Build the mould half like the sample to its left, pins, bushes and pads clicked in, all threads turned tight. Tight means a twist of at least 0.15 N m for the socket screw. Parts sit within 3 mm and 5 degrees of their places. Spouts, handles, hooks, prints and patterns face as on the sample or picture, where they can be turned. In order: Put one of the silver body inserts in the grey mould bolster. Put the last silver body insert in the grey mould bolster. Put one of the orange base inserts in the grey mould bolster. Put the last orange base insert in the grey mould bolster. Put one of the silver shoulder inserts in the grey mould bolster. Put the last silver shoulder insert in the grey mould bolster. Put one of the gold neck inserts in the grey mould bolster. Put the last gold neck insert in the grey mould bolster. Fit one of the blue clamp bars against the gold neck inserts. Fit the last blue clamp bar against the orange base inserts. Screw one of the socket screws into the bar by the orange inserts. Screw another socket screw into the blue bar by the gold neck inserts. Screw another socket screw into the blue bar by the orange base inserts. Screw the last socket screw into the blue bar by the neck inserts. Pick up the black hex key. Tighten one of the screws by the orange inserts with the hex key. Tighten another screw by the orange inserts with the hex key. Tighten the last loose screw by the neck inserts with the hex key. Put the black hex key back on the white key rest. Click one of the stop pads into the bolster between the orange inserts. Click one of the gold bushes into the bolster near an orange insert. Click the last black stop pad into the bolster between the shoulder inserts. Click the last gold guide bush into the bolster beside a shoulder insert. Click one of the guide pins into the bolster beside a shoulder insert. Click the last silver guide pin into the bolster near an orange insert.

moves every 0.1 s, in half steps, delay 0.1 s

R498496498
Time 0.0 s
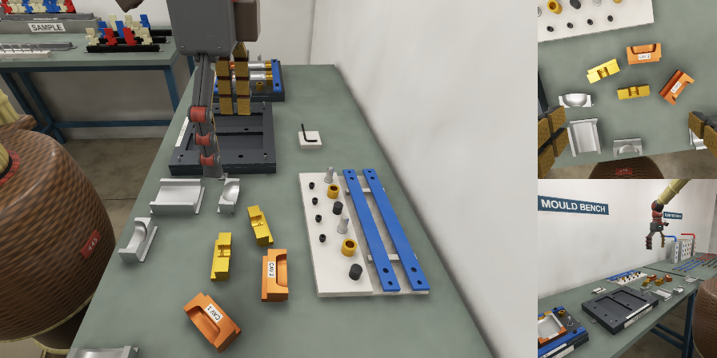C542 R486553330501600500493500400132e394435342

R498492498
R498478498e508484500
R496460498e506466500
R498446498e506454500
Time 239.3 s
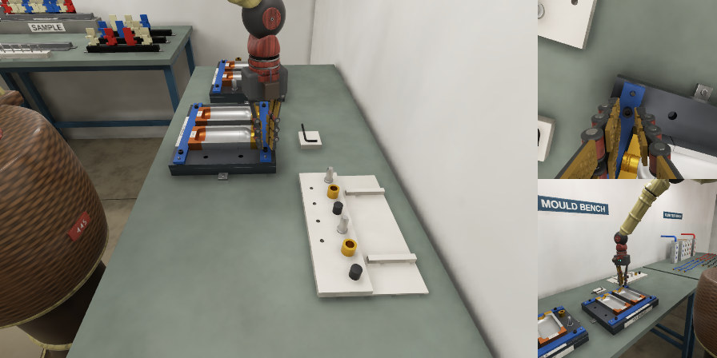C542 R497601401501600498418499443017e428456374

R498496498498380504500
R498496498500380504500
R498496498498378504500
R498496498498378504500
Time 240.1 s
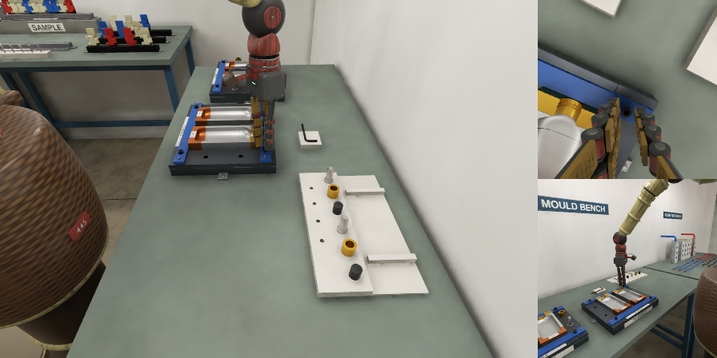C542 R497601401500600495560496420017e428456376

R498496498498378506500
R498496498498378508500
R498496500498380508500
R496498500498380508500
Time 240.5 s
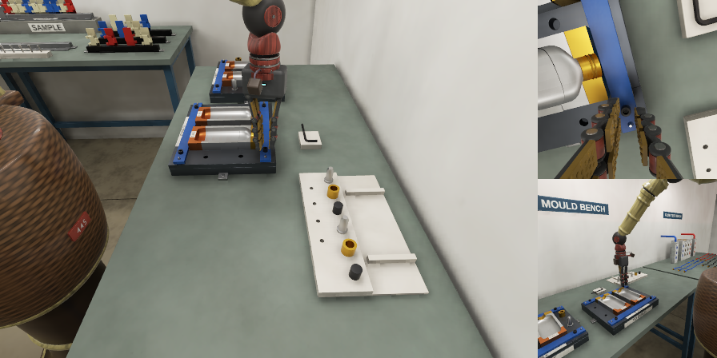C542 R497601401500600494600500504017e429456376

R498498500500378508500
R498496498500378508500
R498496498498380508500
R496498498498382508500
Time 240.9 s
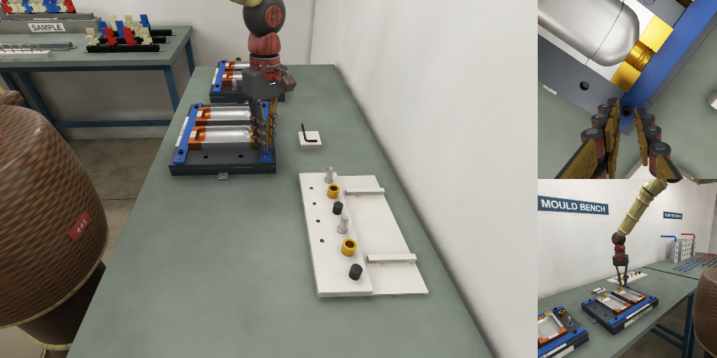C542 R497601401500600493562505578017e429456377

R496500498498390510500
R496498498498414508500
R498500498500442504500
R498502498500472502500
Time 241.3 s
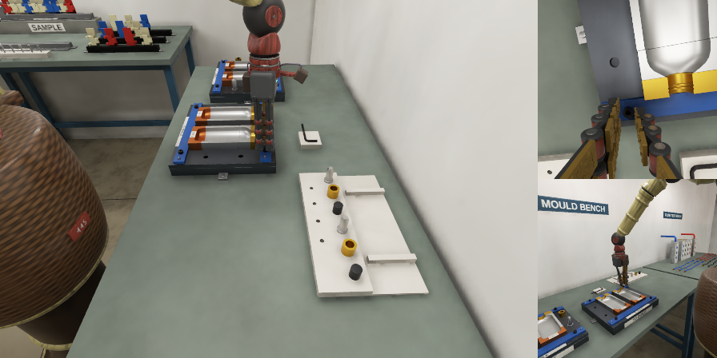C542 R497601401500600491503509600017e430456378

R498506498
R498508498
R498508498
Re490526494
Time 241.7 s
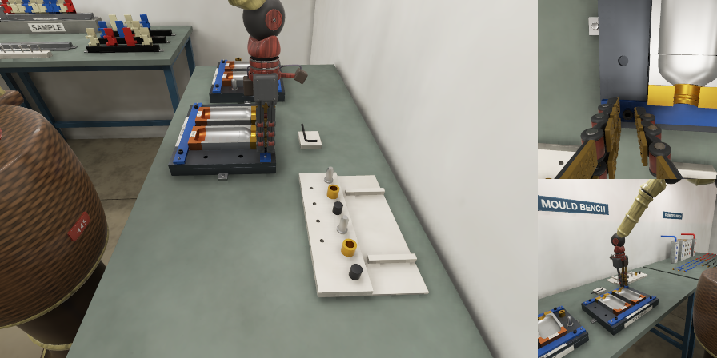C542 R497603401500600491490509599017e431457378

R496498498500500500483
Re492518496
hold
hold
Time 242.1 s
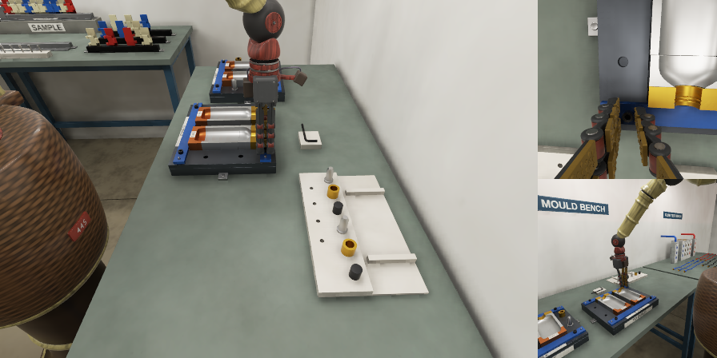C542 R496604401500600491490509599018e429459378

hold
hold
hold
hold
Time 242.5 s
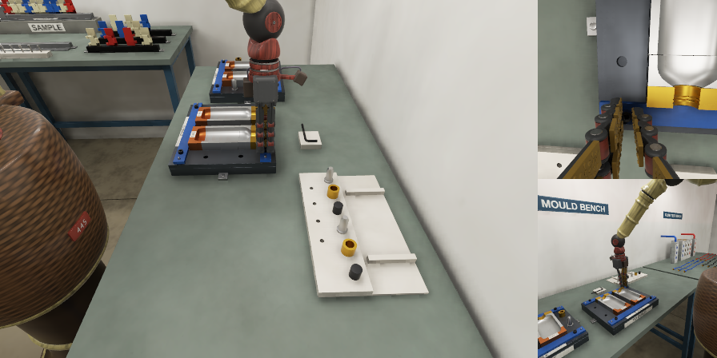C542 R497604402500600491490509599011e429459378

hold
hold
hold
hold
R498496496500514498500
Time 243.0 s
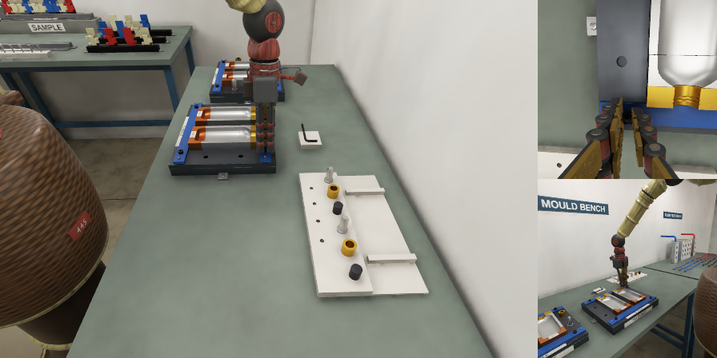C542 R497604402500600491490509599010e429459378

R498498496500532496500
R500498496500562494500
R500498496500590492500
R500498496500610490500
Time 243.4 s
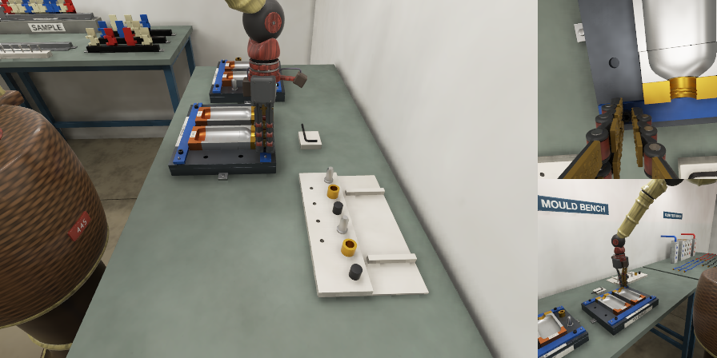C542 R497604402500600492520508598010e429459377

R500498496500618488500
R500498496498622488500
R498498496498622488500
R498498496500622488500
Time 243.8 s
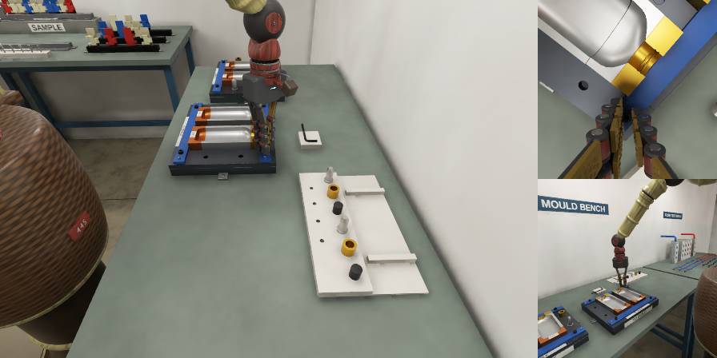C542 R497604401500600491586505551010e429460377

R498498496500622488500
R498498496500622488500
R498498496498622488500
R498498496498622488500
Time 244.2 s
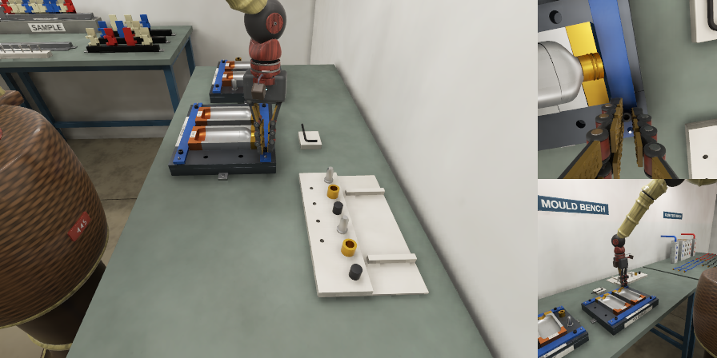C542 R497604401500600492595498468010e429460377

R498498496498622488500
R498498498500622488500
R498498498500622488500
R498498498500622488500
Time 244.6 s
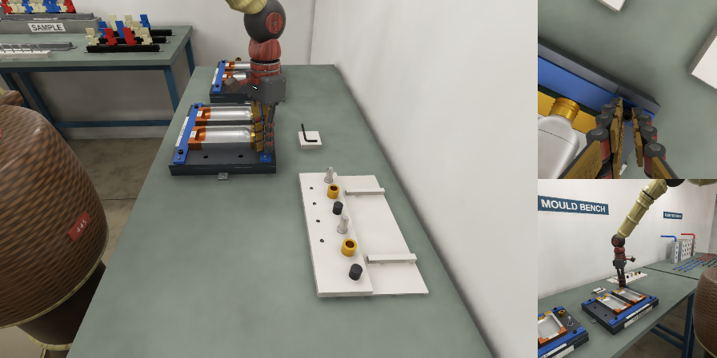C542 R497604401500600492537492408010e429460377

R498498498498620488500
R498498498498620488500
R498498498500622488500
R498498498500622488500
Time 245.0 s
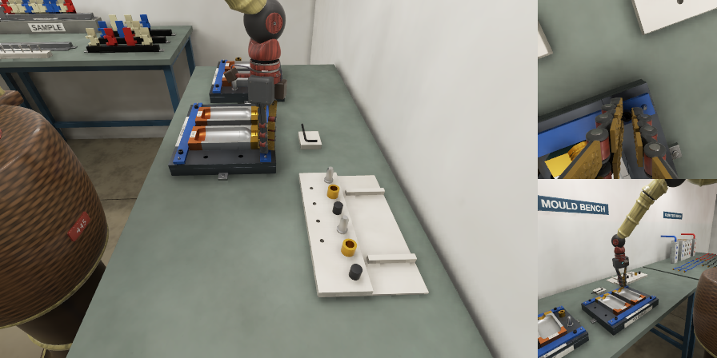C542 R497604401500600491465492407010e428460377

R498498498500622488500
R498498498498622488500
R498498498498622488500
R498498498500620488500
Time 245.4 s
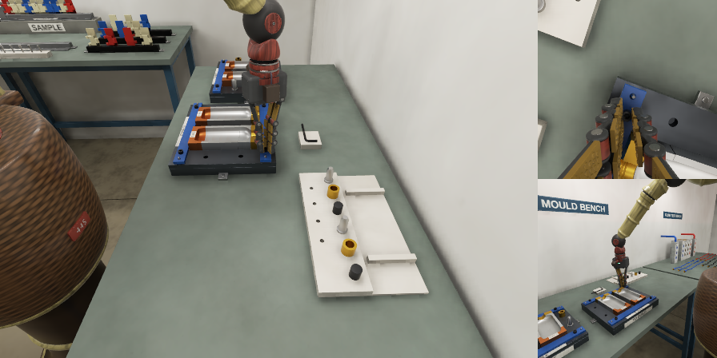C542 R496604401500600491403498477010e428461377

R498500498500620488500
R498500498500616488500
R498500498500604490500
R498500498500578492500
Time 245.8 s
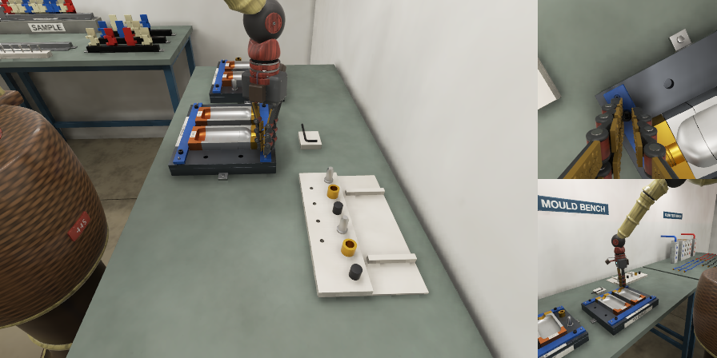C542 R496604401500600492417505556010e428461377

R498500496498552494500
R498500496498526496500
hold
hold
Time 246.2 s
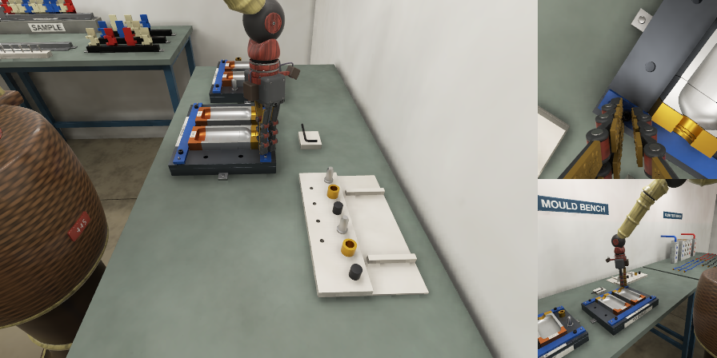C542 R497604401500600492440507579010e427461377

R498500496498498500510
R498500496498498500507e492522498
Re492522498
hold
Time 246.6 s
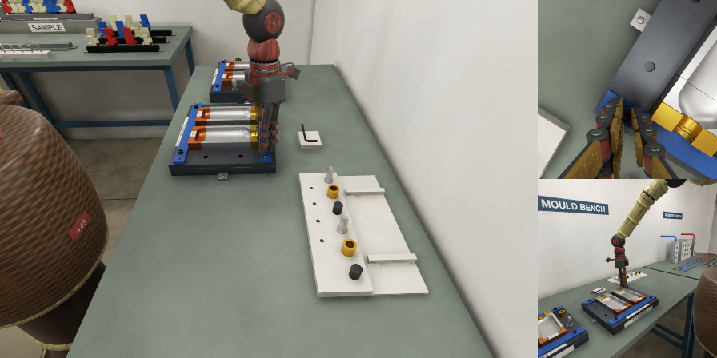C542 R497604402500600492440507579010e426462376

hold
hold
R496500498
R496494498
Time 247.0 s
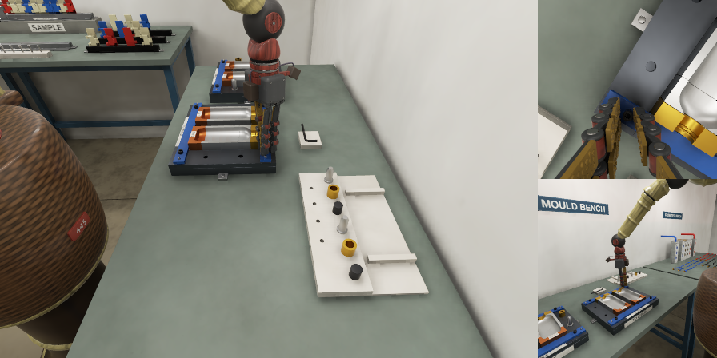C542 R497604401500600491440507579017e426462376

R496490498
R498484498
R498482500502498500500
R498484500502486500500
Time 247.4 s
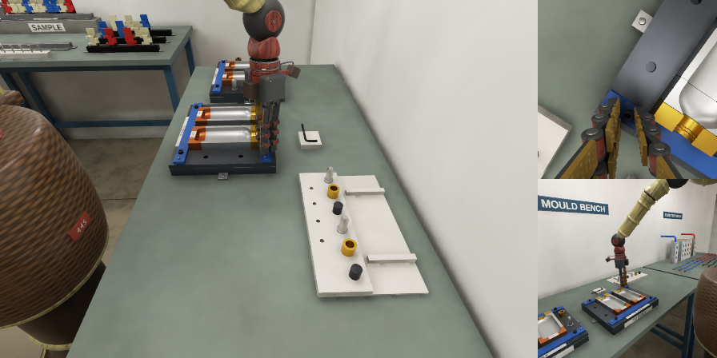C542 R497602401500600491439507579017e425461376

R498488498500468502500
R498492498500438506500
R498494498500410508500
R498496498500392510500
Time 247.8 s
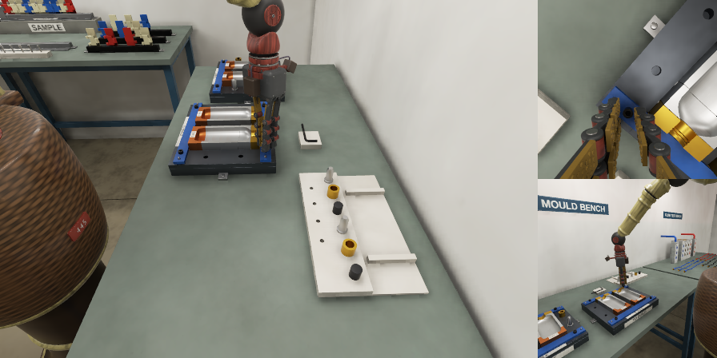C542 R497601401500600491418505557017e425460376

R498496498500384510500
R498498496500380510500e506508502
R498496496500378510500
R498496496500378512500
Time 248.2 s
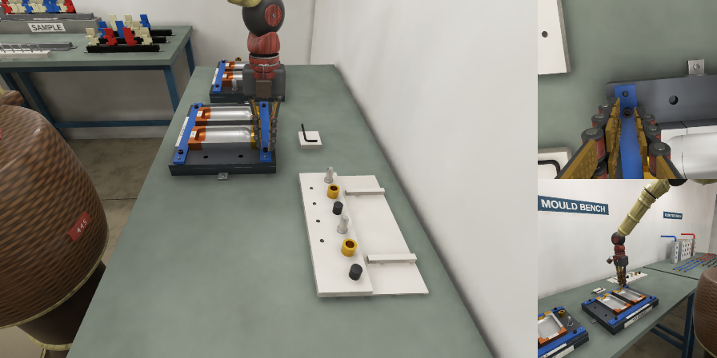C542 R497601401501600491402499478017e425460376

R498494498500378512500
R498496498500380510500
R498496498500380510500
R498496498500378510500
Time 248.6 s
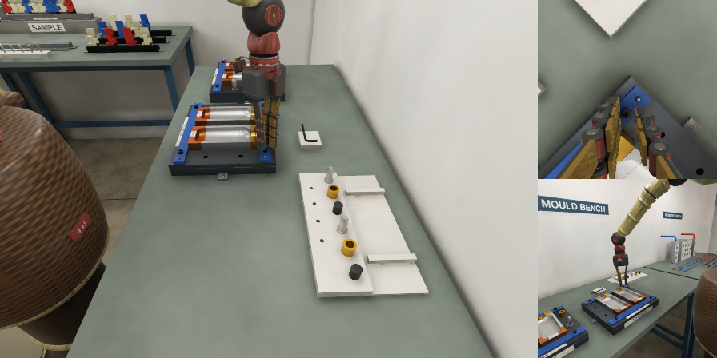C542 R497601401501600491452493412017e426459376

R498498498500378512500
R498498498500378512500
R500496500500378510500
R500496500500378510500
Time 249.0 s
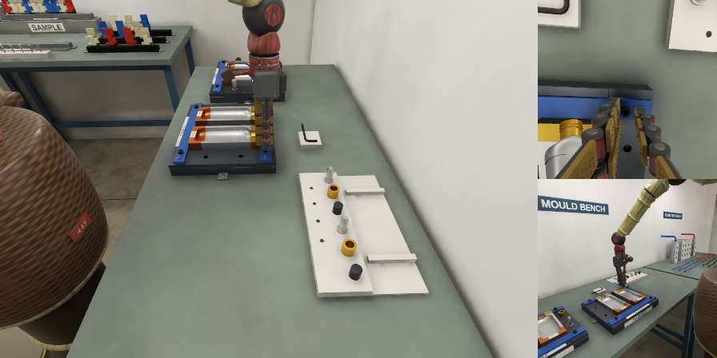C542 R497601401500600491536492407017e427459376

R498494500500380510500
R496496498500380512500
R498496498500378510500
R498498498500378510500
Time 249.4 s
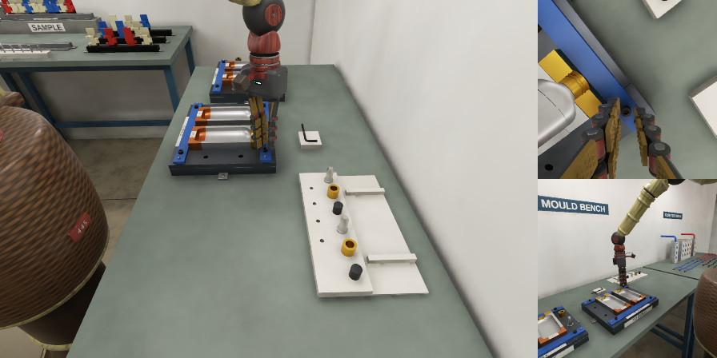C542 R497601401500600491594497466017e427458377

R498498498500378510500
R496498498500380510500
R496496498500380510500
R496496498500378510500
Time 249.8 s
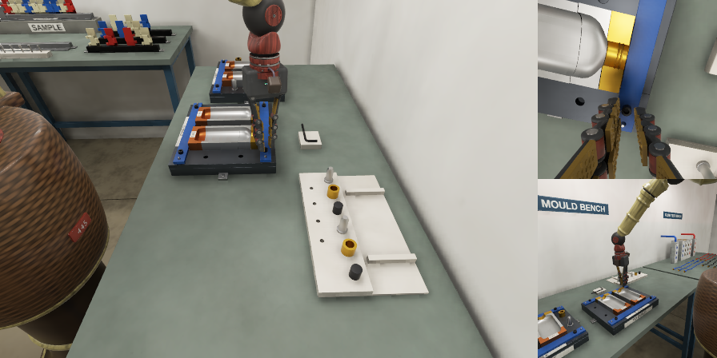C542 R497601401501600492587504549017e427458377

R498496500500378510500
R498498500500386510500
R498498498500396510500
R496500498500422508500
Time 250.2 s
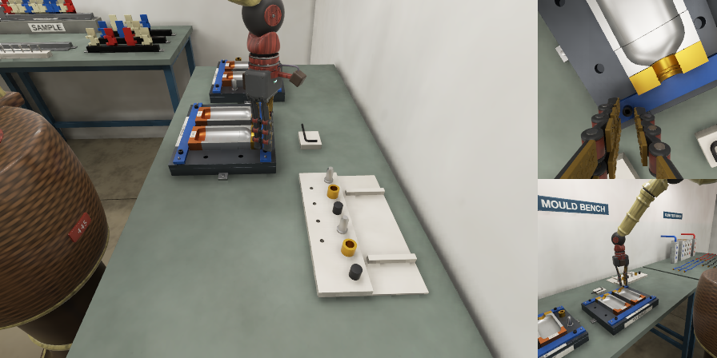C542 R497601401501600492522508597017e428457377

R496500498500448504500
R496502498500476502500
R498506498500492500500
R498508498
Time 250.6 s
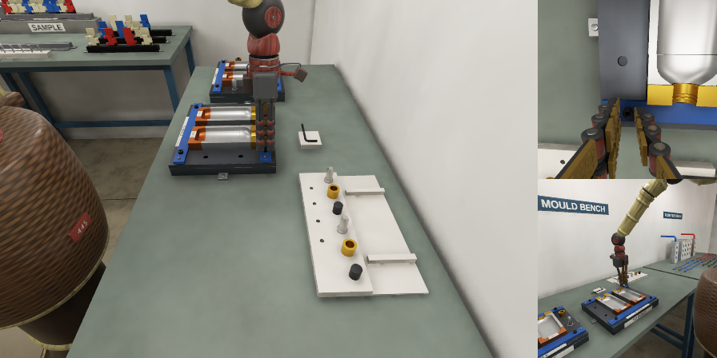C542 R497602401500600491490509599017e428458377

R498508498
R498504498
R498500498500500500483
R498496498
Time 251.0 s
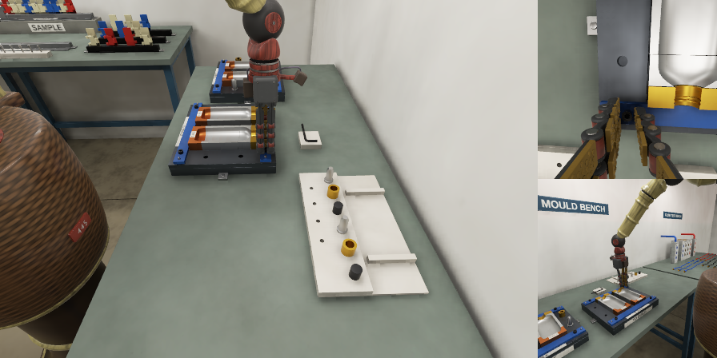C542 R497604401500600491490509599017e429459378

hold
Re498514498
hold
hold
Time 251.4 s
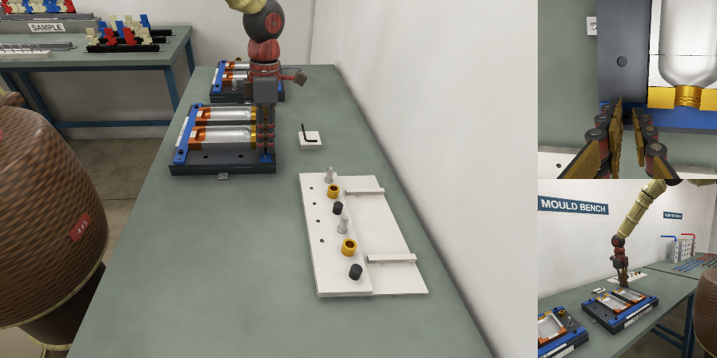C542 R497604401500600491490509599012e429459377

hold
hold
hold
hold
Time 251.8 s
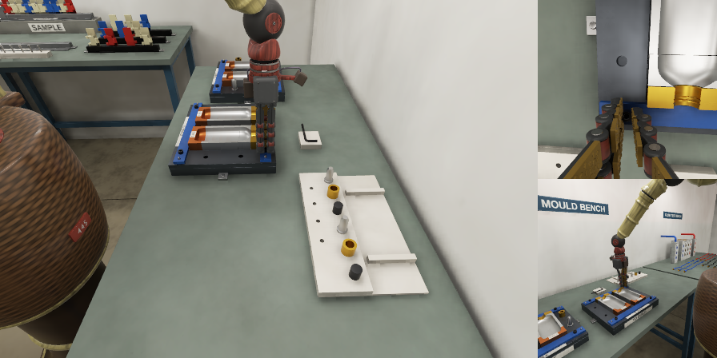C542 R497604402500600492490508599010e429459377

R498496496500514498500
R498496496500534496500
R498498496500564494500
R498498496498590492500
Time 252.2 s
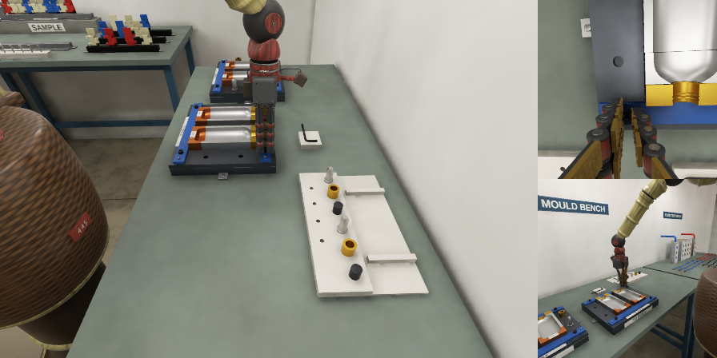C542 R497604402500600492505508600009e429459377

R498498496498608490500
R498498496498618488500
R498498496500622488500
R498498496500622488500
